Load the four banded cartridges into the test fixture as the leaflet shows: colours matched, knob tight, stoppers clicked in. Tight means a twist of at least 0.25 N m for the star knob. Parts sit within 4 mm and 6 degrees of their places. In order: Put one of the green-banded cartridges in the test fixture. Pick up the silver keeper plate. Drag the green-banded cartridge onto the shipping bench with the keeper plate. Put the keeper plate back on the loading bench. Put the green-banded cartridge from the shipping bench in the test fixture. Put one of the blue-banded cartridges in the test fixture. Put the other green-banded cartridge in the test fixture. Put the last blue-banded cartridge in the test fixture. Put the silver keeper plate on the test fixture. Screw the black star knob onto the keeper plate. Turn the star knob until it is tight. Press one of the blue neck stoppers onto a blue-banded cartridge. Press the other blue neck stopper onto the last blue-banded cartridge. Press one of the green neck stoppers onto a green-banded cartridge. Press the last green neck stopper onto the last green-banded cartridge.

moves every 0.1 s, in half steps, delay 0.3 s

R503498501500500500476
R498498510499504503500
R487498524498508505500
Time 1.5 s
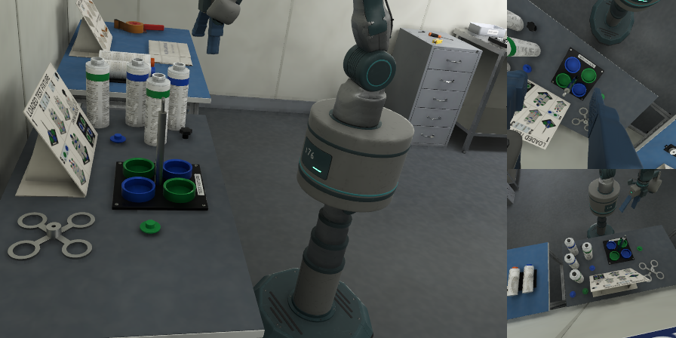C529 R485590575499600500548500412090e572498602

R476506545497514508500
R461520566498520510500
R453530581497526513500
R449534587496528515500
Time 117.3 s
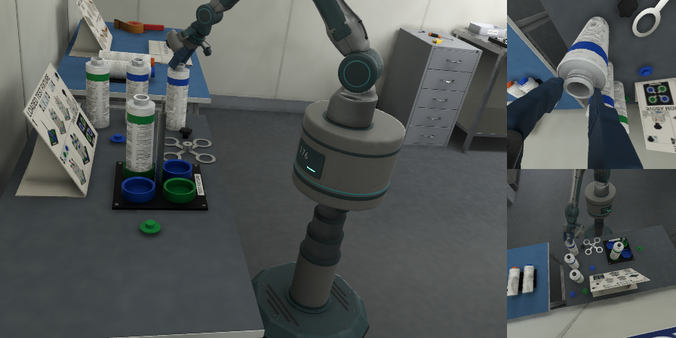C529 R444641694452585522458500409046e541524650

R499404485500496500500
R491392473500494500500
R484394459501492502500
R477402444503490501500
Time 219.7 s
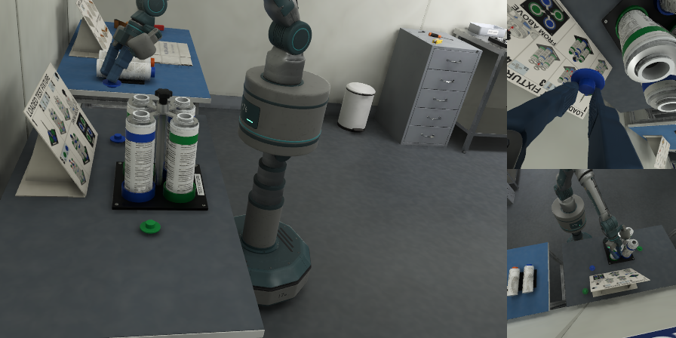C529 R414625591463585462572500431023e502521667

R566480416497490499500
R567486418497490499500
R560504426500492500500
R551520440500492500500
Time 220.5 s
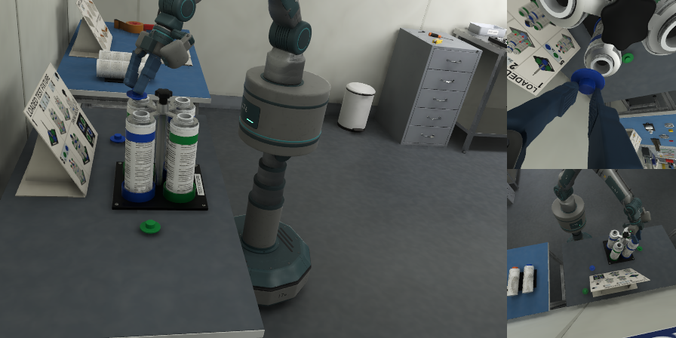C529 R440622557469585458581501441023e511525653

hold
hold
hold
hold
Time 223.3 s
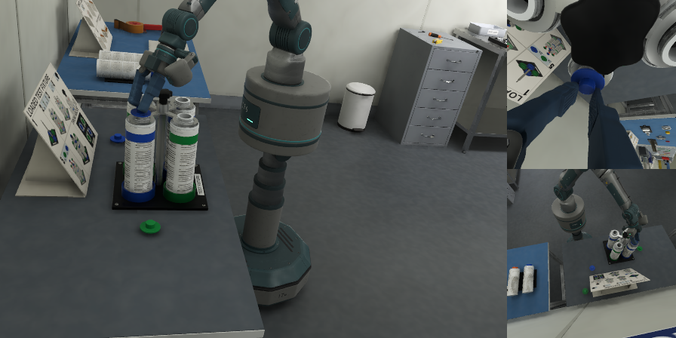C529 R442632557469584456581499442023e509527651

R502490504
hold
hold
hold
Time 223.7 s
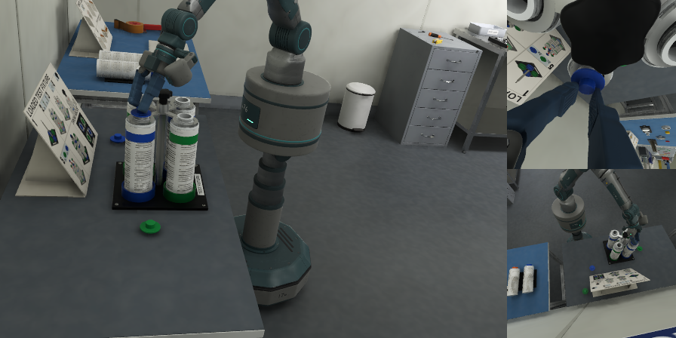C529 R441632557470585456581498442023e509527651

R502496504500500500500
hold
hold
hold
R502496504
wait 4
R501496502500500500519
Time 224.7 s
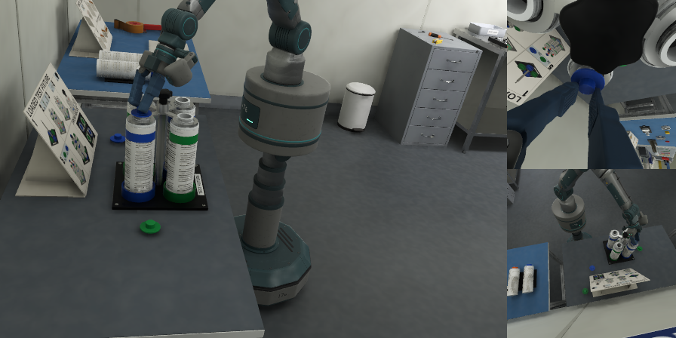C529 R442632557470585456581498442023e509527651

hold
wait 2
R500498504
hold
hold
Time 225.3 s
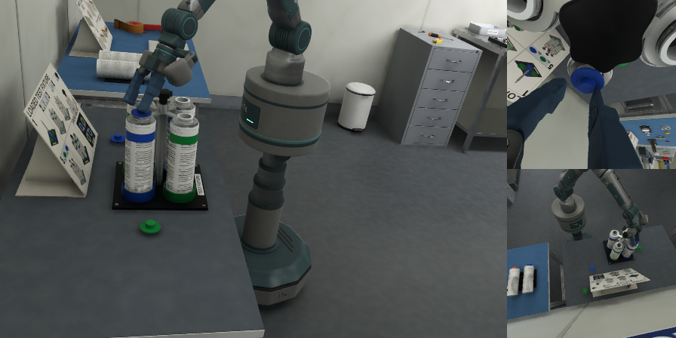C529 R442632557470585456581498442042e509527651

R502498504
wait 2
R504476500
R505456502500502500504
R497442513
R484446526500504500500
R460470551500510500500
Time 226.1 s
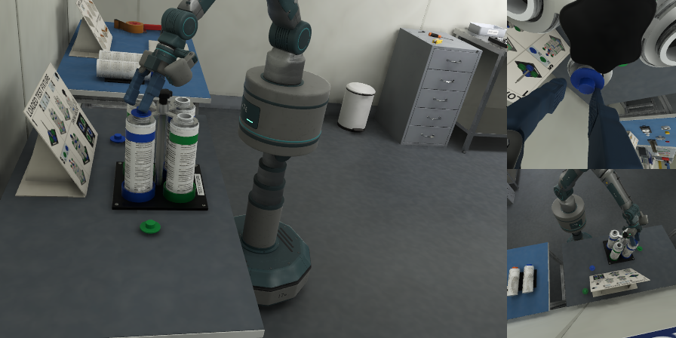C529 R442629557470585456581498442042e510526652

R442498573502514499500
R434518584502516499500
R432526584500518500500
R435532585501518502500
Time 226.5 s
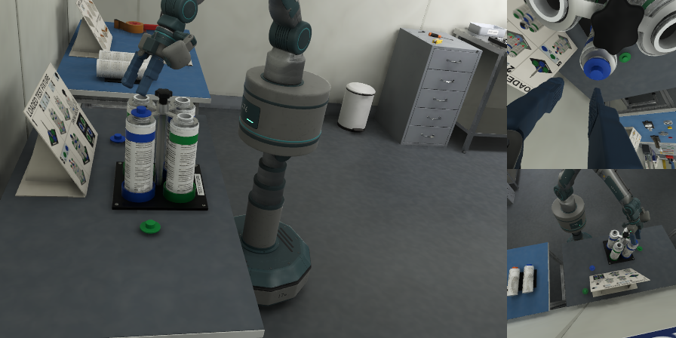C529 R436621564468585458578498437046e509522658

R437536584503516501500
R439538584502516499500
R442540586502518499500
R447540591502518499500
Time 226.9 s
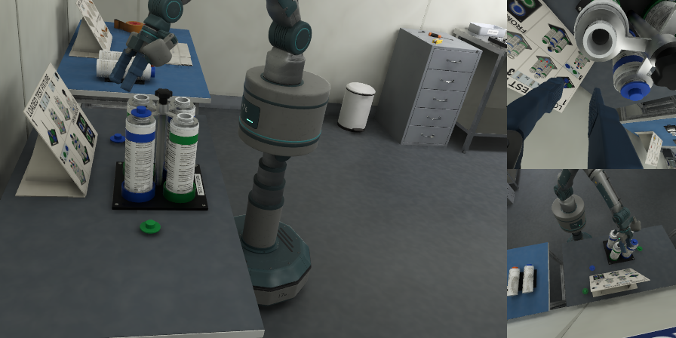C529 R422628582463585463570499428046e503523663

R452538593501518502500
R463540596501516502500
R473540600502516499500
R488540604502516499500
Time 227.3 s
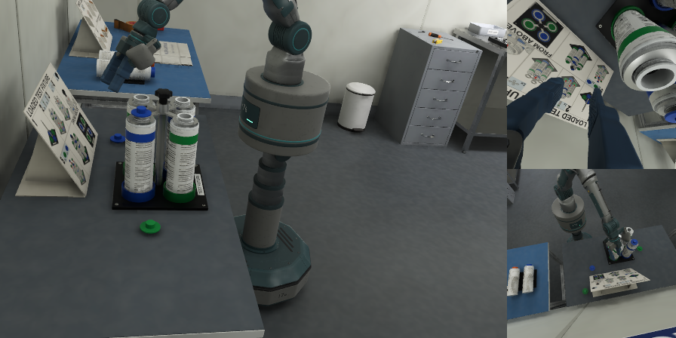C529 R410637600460586468560498420046e496525668

R502538604502516499500
R518540600502514499500
R526546594502512499500
R525564579500512500500
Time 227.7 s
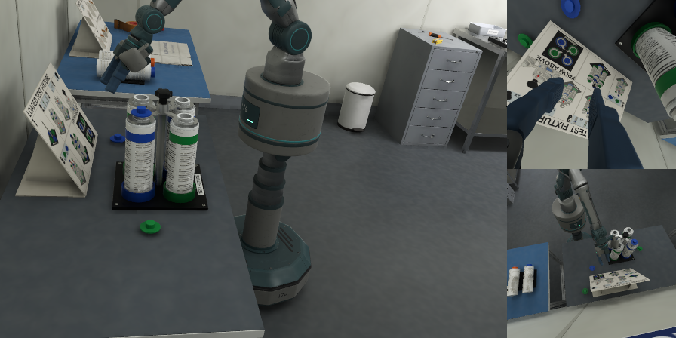C529 R405646622457586474550499414046e492524674

R517582563500510500500
R505598547502506499500
R497602535502504499500
R492598520
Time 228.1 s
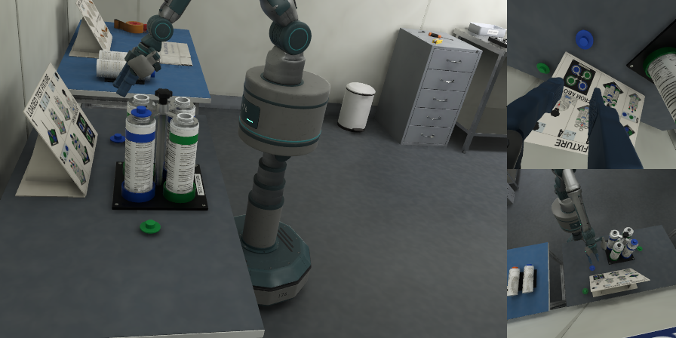C529 R410658639455587478542499409046e487527677

R493588508502502499500
R494568501
R496546500
R498522501
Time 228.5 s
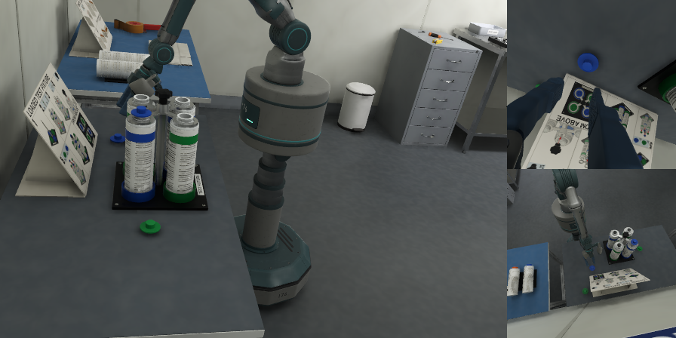C529 R409680645455587480540499408046e475541675

R500506500
hold
hold
hold
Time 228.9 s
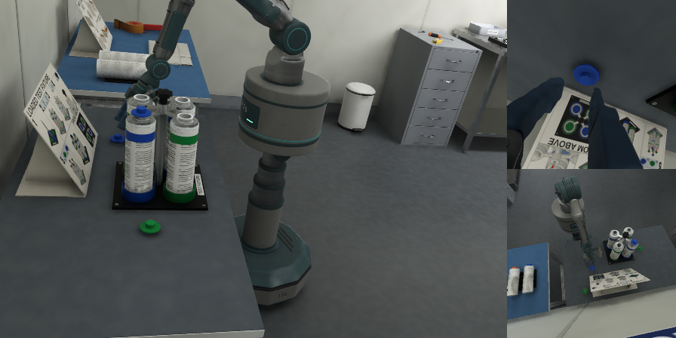C529 R407689645456587481539500408046e472546673

hold
hold
R504498498
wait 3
R497508499
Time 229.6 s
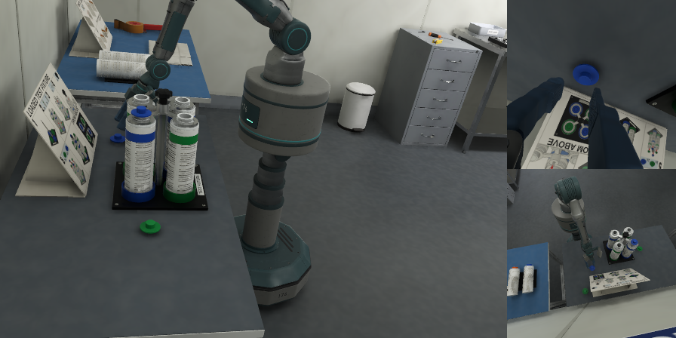C529 R407689645456587481539500408046e472546673

R490520498
R487526497
R486526498
R488524499
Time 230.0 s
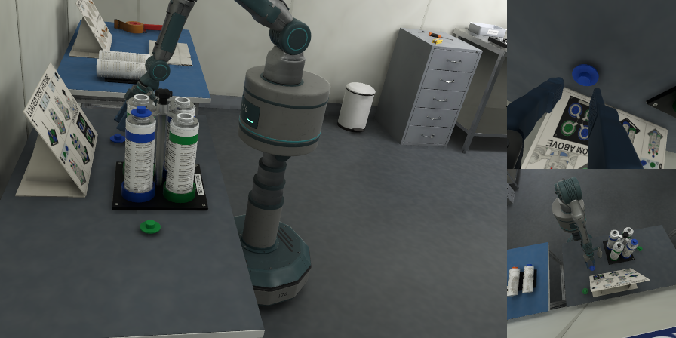C529 R406692644456588481539500408046e471549672

R488520499
R493514499
R496506500
hold
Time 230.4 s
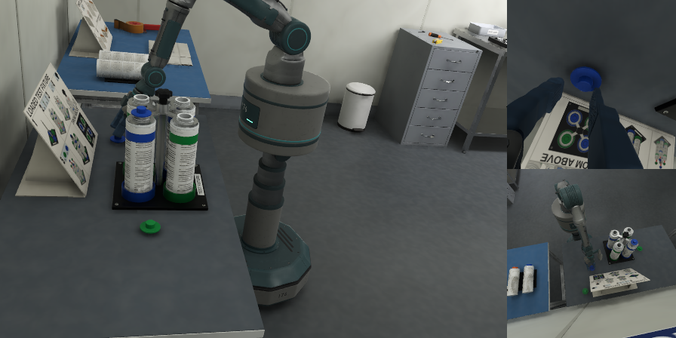C529 R403698644456588481539500408046e468554672

R501498502
R503498501500500500460
R503498501500500500460
R503496501500500500460
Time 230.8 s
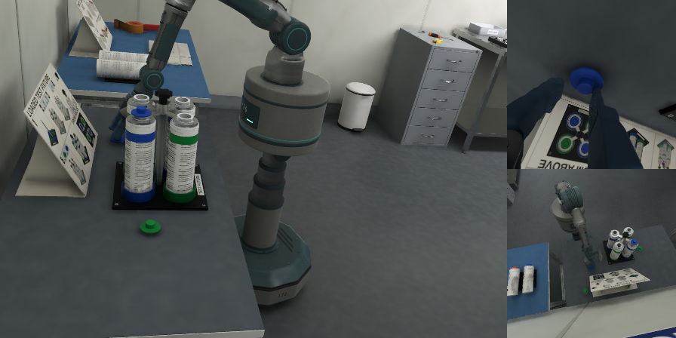C529 R402699644456587481539500408046e467556672

R501496502500500500475
hold
hold
R502498499
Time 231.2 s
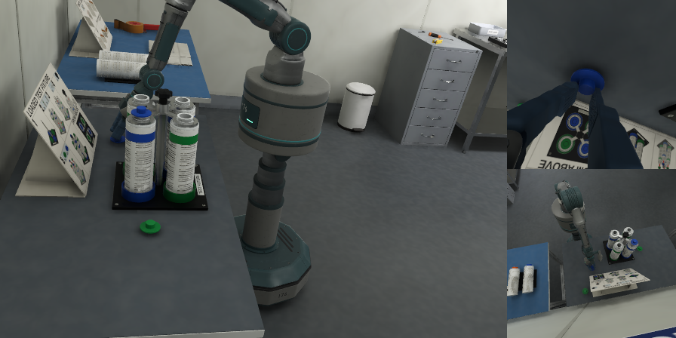C529 R403699644456588481539500408023e467555672

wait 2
R503478501
R503456501
R510426502
R519408502
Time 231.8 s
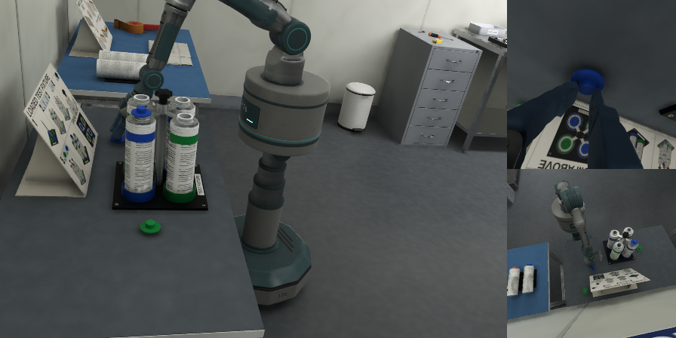C529 R402698644456587481539500408023e467554672

R536400505500498500500
R553404508
R570416510500496500500
R584428508502494499500
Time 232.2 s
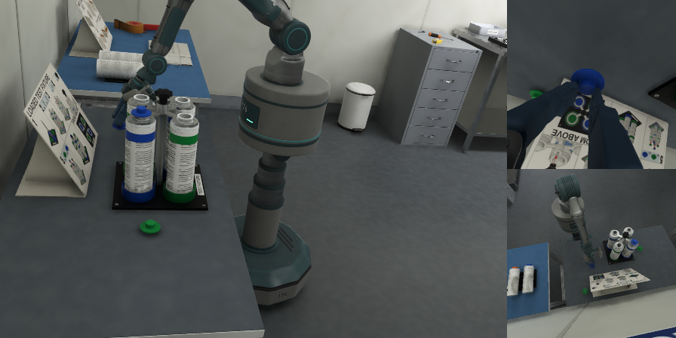C529 R406680644455587480540500408023e476540675

R591434500502492499500
R592436488500490500500
R588436470499486498500
R580434454499482498500
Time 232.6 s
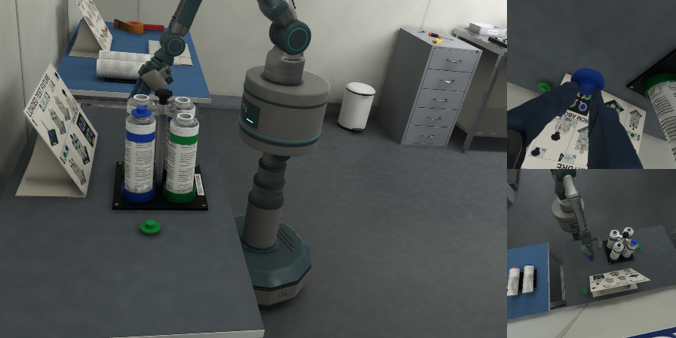C529 R423664646456587479543500410023e491523678

R570432439501480497500
R566432430502478499500
R560432422500478500500
R554432415500480500500
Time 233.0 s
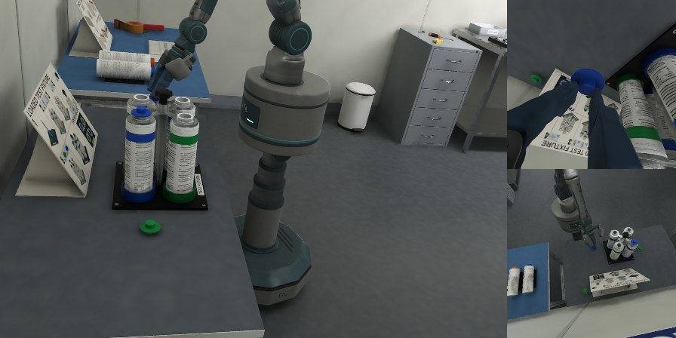C529 R440650637459587474554500416023e508512680

R552434410500480500500
R551436408499480498500
R551438408497480499500
R549442409497480499500
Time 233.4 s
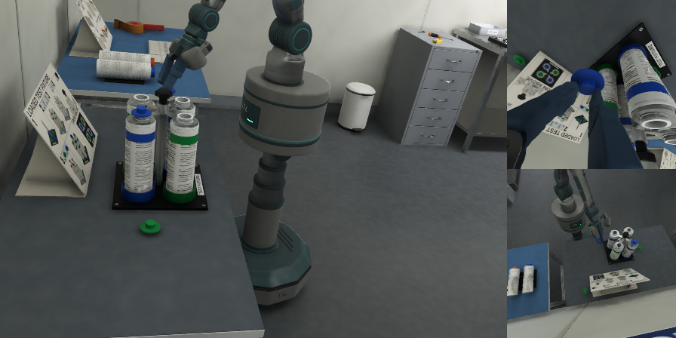C529 R450636621463587469566501424023e520507681

R548452412500480500500
R546468417500480500500
R533494439497486499500
R519514466497492499500
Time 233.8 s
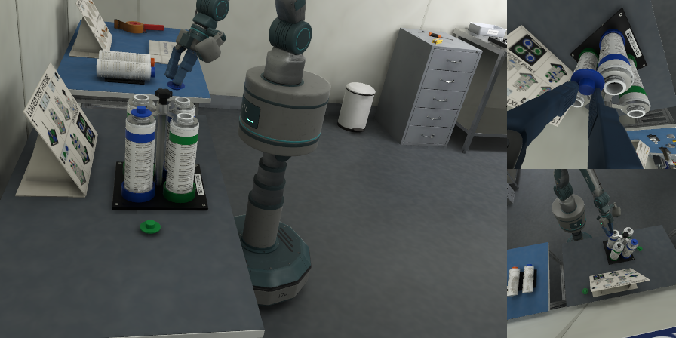C529 R460624602468588464575501434023e527505680

R508514489
R504506498
hold
hold
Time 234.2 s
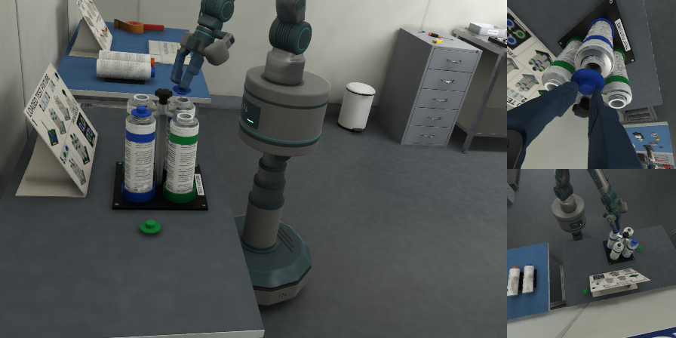C529 R465626593471587461580500440023e527507675

hold
hold
hold
R500496504
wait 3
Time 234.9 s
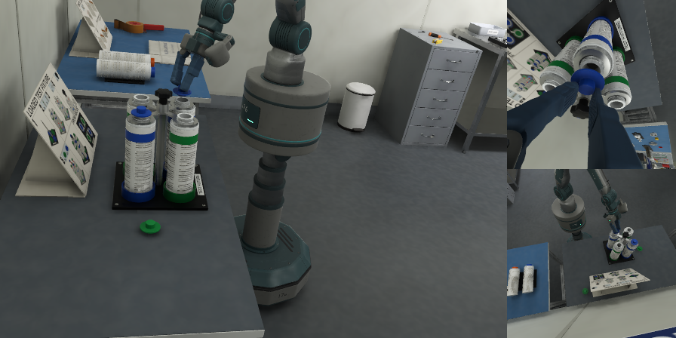C529 R465626593471587461580500440023e527507675

R504506507507500492500
R507514510516500483500
R504518505519500484500
R501516502516500488500
R500510500510500493500
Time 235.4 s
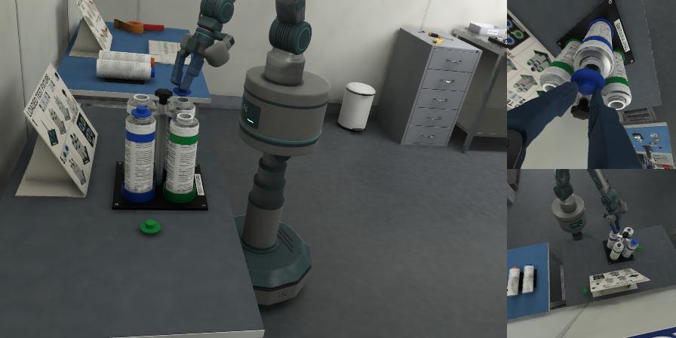C529 R465627594474590464580499440023e525508674

R500504500
R500504500
R500504500496500502500
R502504504490500507500
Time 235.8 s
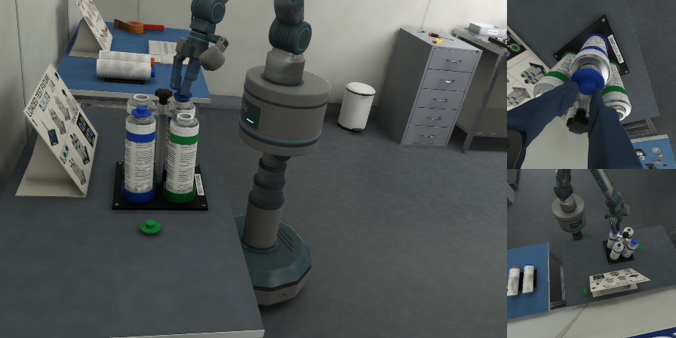C529 R465630593481595474580499440023e522510670

R502502508482500513500
R504502507480500514500
R504504507486500512500
R502510504492500506500
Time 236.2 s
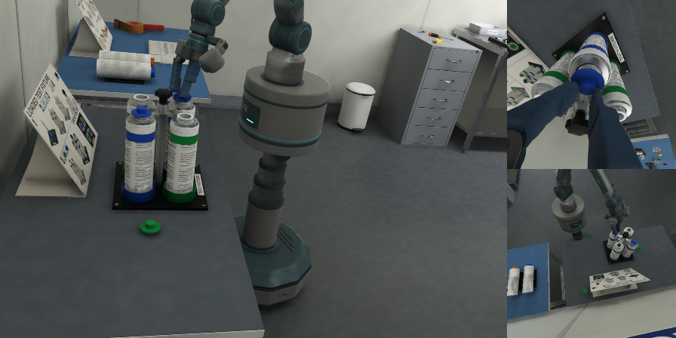C529 R465632593478593469580499440023e523510671

R502516504
R500520504
hold
R500508504
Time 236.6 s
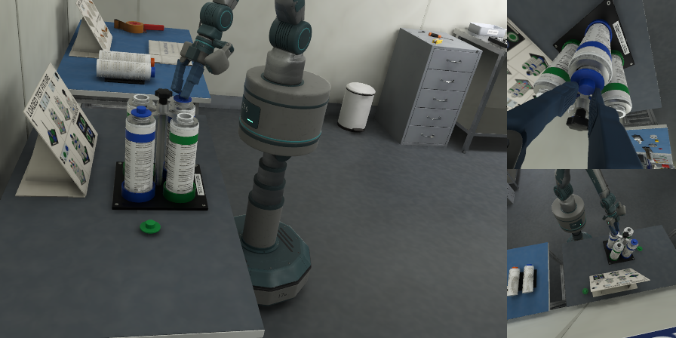C529 R466632593472587460580499440023e524509672

R500494504
R500492504
hold
R501492506
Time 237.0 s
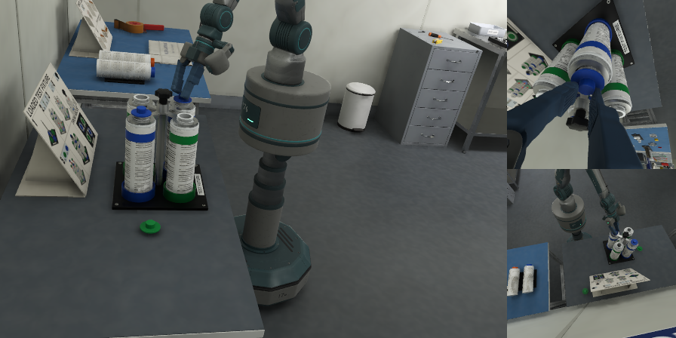C529 R466632593472587460580498440023e524509673

hold
R502496504500500500500
hold
hold
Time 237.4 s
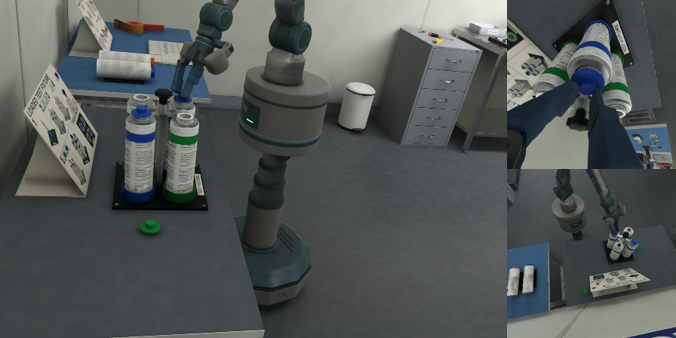C529 R466632593473588460580498440023e524509673

hold
R501496502
hold
hold
hold
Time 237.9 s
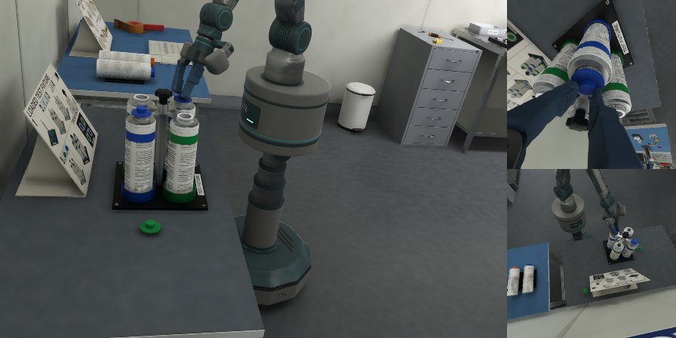C529 R466632593473588460580498440023e524509673

R502496504500500500519
hold
hold
hold
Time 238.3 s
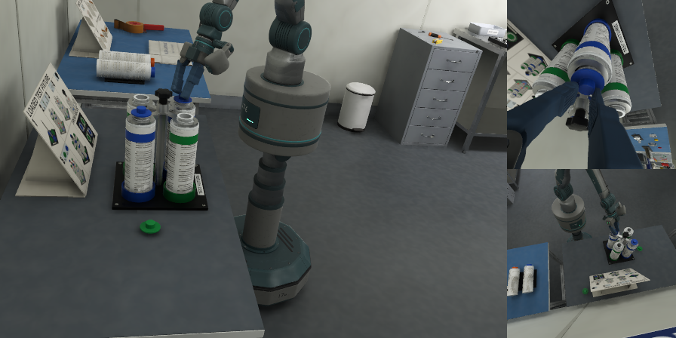C529 R466632593473588460580498440023e524509673

hold
hold
R504478503501500502500
R506456499501500502504
R507434496500502500500
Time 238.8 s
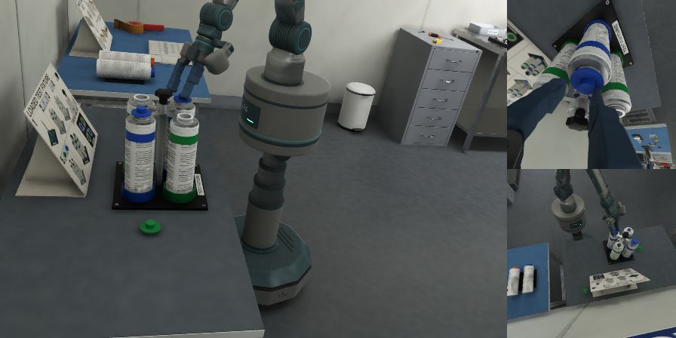C529 R466632593473588460580498440042e524509673

R506426490500506500500
R509428469
R516444446499502503500
R524474421
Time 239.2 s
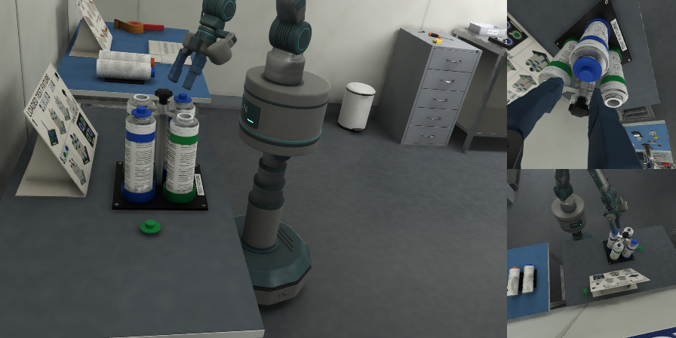C529 R467620592471588461579499438046e529506678

R528502406
R529522401
R530532403498500501500
R527538404496502502500
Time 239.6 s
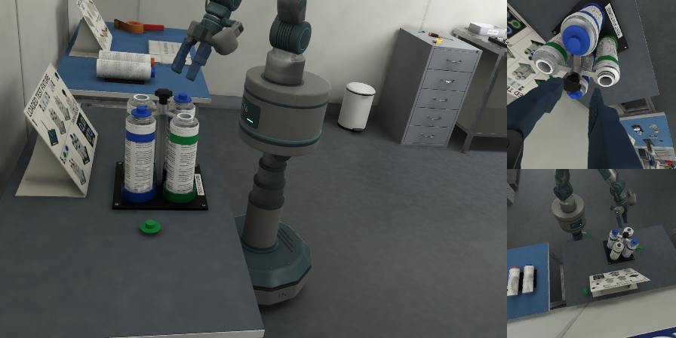C529 R471614576470587462578499437046e530508671

R523542406496504502500
R516544405496504502500
R509542404496506502500
R494542405496508502500
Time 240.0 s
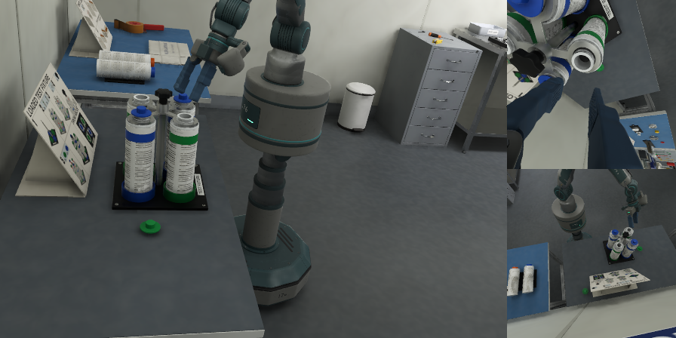C529 R476622555469587462577500436046e528517654

R480544410496510502500
R470556426498512501500
R466570443496514502500
R466586459496516502500
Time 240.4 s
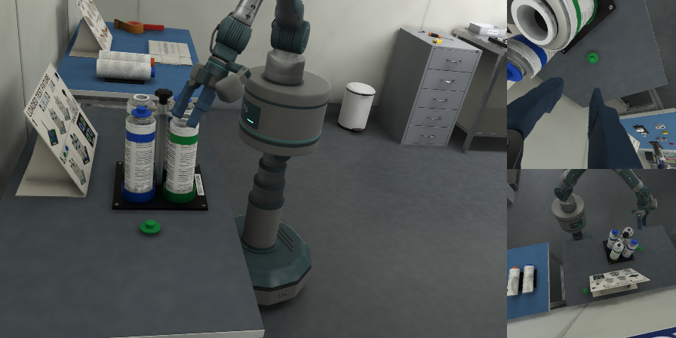C529 R475632534466587464573500431046e526532637

R470596470496516502500
R474602479497516504500
R477602485497516504500
R481604489496516502500
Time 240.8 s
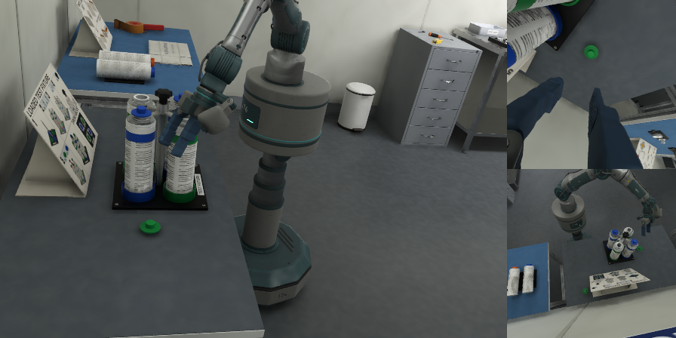C529 R469650523461586467564500423046e522551624

R480604492496516502500
R482596495497514504500
R486584498499512503500
R490566498498510501500
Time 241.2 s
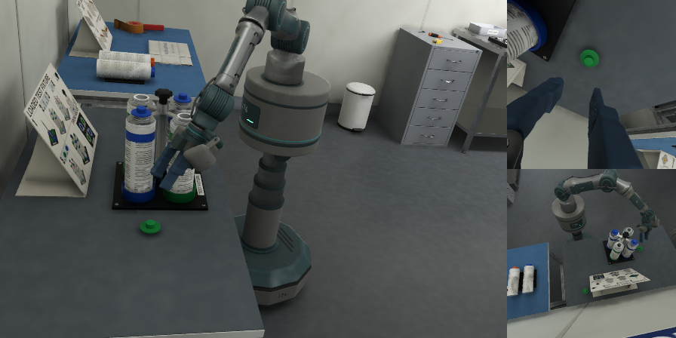C529 R464673519457586472554500416046e519570616

R493548499498508501500
R495526503
R499508503
hold
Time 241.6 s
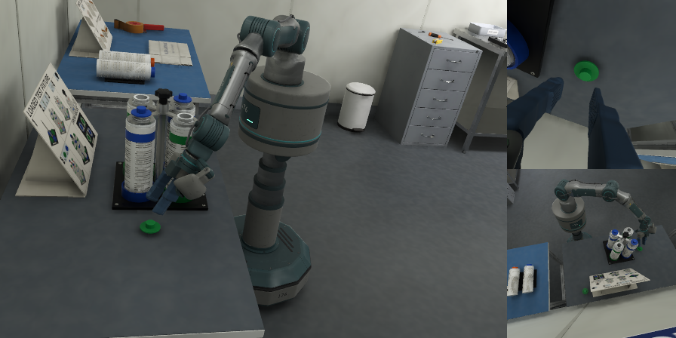C529 R462688518454585475548500412046e519586613

hold
hold
R495506503
R489518501
R485524501
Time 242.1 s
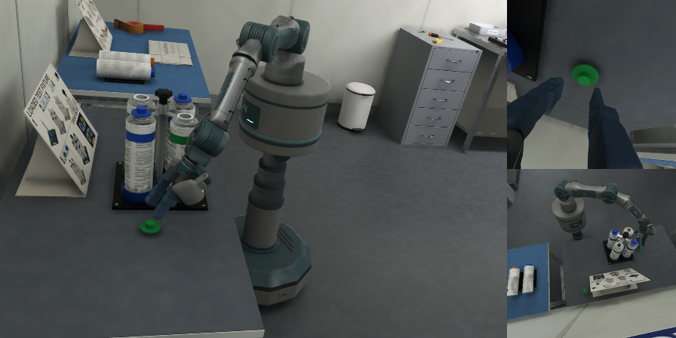C529 R461690518453585475547500412046e518587612

R484524499
R485520501
R487518502
R492510502
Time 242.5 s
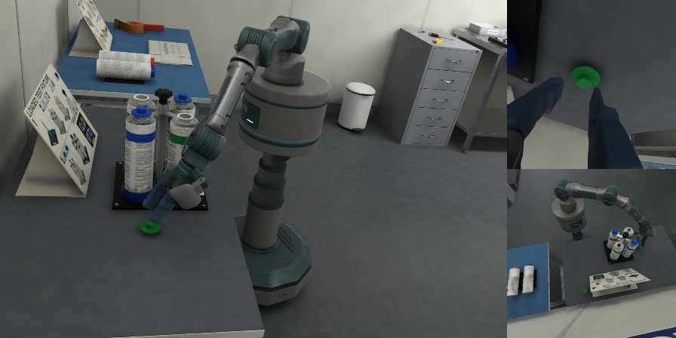C529 R459694517454585475547500412046e517594612

R495504503
hold
hold
R502496504498500501460
